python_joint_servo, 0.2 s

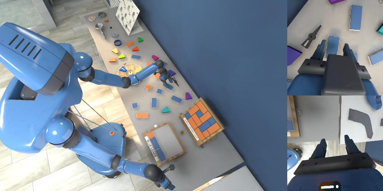R joints 17 34 105 0 -109 120, 635 -387 1008, 47 -15 -87, 57 -70 43, 59. L joints 29 37 71 28 -92 -57, 667 423 875, 44 -29 -85, -55 -84 1, 59. Torso joints 607. Base. Camera 514 -481 2178, -4 51 -86, 100 5 -2
right.servo_j([0.302, 0.587, 1.828, 0.001, -1.897, 2.093])
right.gripper.move(0.059)
left.servo_j([0.509, 0.639, 1.245, 0.491, -1.603, -1.000])
left.gripper.move(0.059)
torso.move(0.607)
base.move(0.000, 0.000, 0.000)

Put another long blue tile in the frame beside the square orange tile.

left.servo_j([0.512, 0.634, 1.221, 0.489, -1.575, -1.016])
